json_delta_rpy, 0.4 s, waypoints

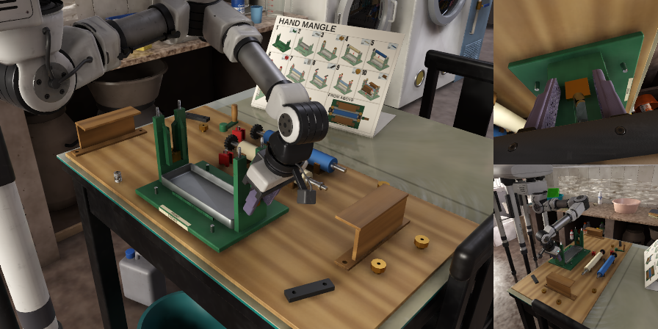R 538 -207 87, -1 43 -90, -100 -1 1, 40. Base. Camera -7 -757 609, 59 64 -49, 73 -68 0

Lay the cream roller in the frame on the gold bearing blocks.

{"arm": {"position": {"x": 16.4, "y": -18.6, "z": 43.6}, "grip": 0.57}}
